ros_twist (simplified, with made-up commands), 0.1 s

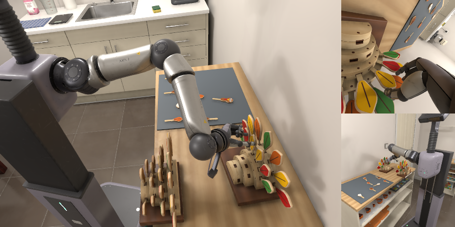R 40 -691 155, 27 -90 -33, 90 36 -25, 25, tips 13 13 104, 13 65 105, 5 37 61, -9 34 54. Base. Camera -463 -629 712, 70 25 -67, 24 -97 -11

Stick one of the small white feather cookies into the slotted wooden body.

twist: {linear: {x: 0.078, y: 0.096, z: 0.077}, angular: {x: 0.07, y: -0.01, z: 0.00}}
gripper: {position: 0.025}
thumb: {thumb_x: 0.000, thumb_y: 0.000, thumb_z: 0.000}
index: {index_x: 0.000, index_y: 0.000, index_z: 0.000}
middle: {middle_x: 0.000, middle_y: 0.000, middle_z: 0.000}
ring: {ring_x: 0.000, ring_y: 0.000, ring_z: 0.000}
cmd_vel: {linear: {x: 0.000, y: 0.000}, angular: {z: 0.00}}
